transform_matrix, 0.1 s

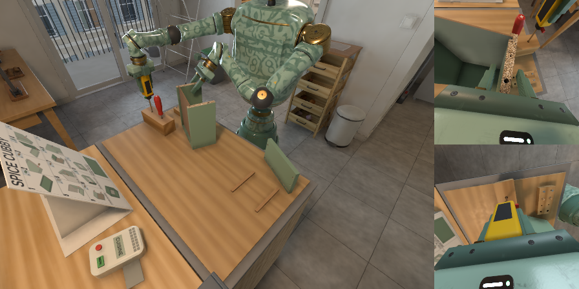R 588 -288 219, 0 0 -100, -100 -9 0, 42. L 435 -128 219, 64 -26 -72, -38 -93 0, 44. Base. Camera 982 613 704, -51 -53 -68, -72 70 -1
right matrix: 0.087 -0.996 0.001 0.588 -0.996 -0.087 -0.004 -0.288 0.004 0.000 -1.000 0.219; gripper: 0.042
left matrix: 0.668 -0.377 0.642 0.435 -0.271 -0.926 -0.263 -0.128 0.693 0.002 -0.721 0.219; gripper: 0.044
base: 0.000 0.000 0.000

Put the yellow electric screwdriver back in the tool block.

right matrix: 0.088 -0.996 0.001 0.588 -0.996 -0.088 -0.002 -0.287 0.002 -0.001 -1.000 0.196; gripper: 0.032
left matrix: 0.668 -0.377 0.642 0.436 -0.271 -0.926 -0.262 -0.128 0.693 0.001 -0.720 0.261
